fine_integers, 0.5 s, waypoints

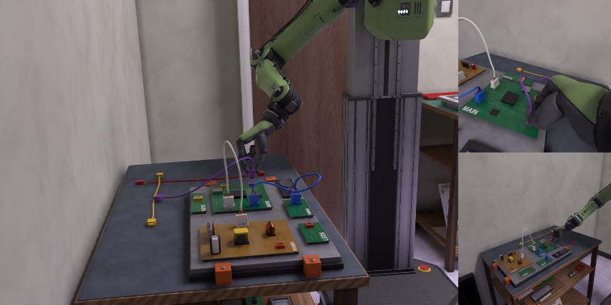R 385 -519 860, 39 -5 -92, 1 -100 6, 3, tips 16 34 124, 16 59 125, 7 45 63, -10 43 56. Base. Camera 1671 -613 1271, -96 3 -27, 4 100 -5
38458,-51916,85961,30269,268,6084,323,1554,3389,12427,1566,5916,12524,673,4508,6261,-982,4269,5599,0,0,0

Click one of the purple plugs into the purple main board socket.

38450,-52116,84961,30349,693,5769,0,1781,5159,11823,1859,4135,11843,666,4455,6334,-980,4273,5592,6,0,1
